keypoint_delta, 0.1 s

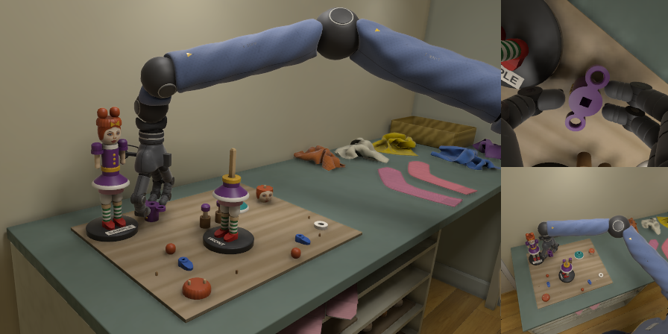R -224 452 1046, 0 100 0, 23 0 97, 44, tips 0 -34 159, 15 32 161, -15 32 160. Camera 488, 2 30 95, 100 -6 0

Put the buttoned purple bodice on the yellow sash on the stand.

R501514501501499504499499495i500500500m500499500
